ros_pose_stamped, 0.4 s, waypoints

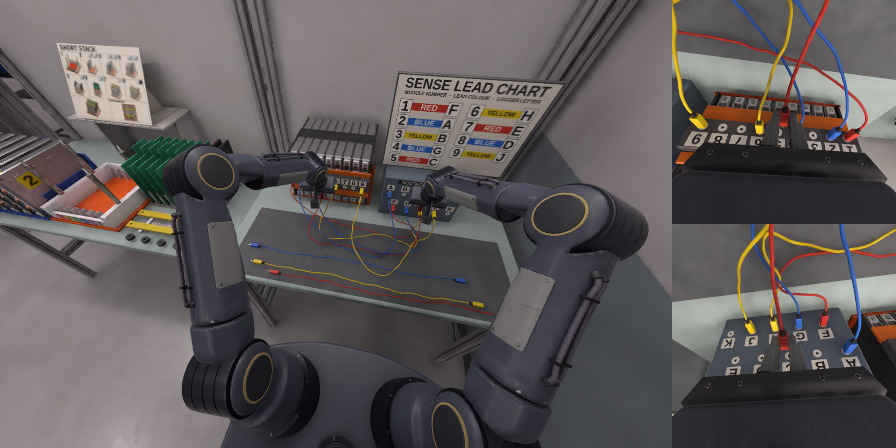R 670 -170 139, 49 -2 -87, 3 100 0, 12. L 668 194 137, 49 2 -87, -4 100 0, 12. Base. Camera 50 15 717, 63 13 -77, 20 -98 0
right_pose: {position: {x: 0.6700, y: -0.1701, z: 0.1391}, orientation: {x: 0.015, y: 0.968, z: -0.004, w: 0.251}}
right_gripper: {position: 0.0117}
left_pose: {position: {x: 0.6675, y: 0.1941, z: 0.1370}, orientation: {x: -0.020, y: 0.968, z: 0.007, w: 0.251}}
left_gripper: {position: 0.0118}
base: {forward: 0.0000, left: 0.0000, turn_left: 0.000}

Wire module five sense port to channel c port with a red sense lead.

right_pose: {position: {x: 0.6787, y: -0.1670, z: 0.1340}, orientation: {x: -0.001, y: 0.968, z: 0.000, w: 0.250}}
right_gripper: {position: 0.0000}
left_pose: {position: {x: 0.6762, y: 0.1885, z: 0.1322}, orientation: {x: -0.004, y: 0.968, z: 0.002, w: 0.251}}
left_gripper: {position: 0.0000}
